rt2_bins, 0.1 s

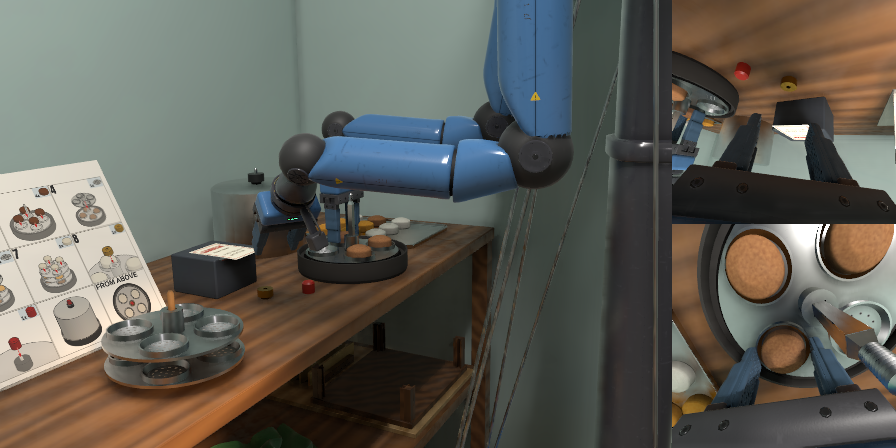R 443 -211 59, 0 0 -100, 34 94 0, 58. L 475 103 118, 45 -54 -71, 76 65 0, 52. Base. Camera 55 1144 398, 28 -94 -22, -96 -28 -4

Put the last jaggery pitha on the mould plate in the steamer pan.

0 128 127 138 128 128 128 85 128 128 128 128 128 128 113 128 128 128
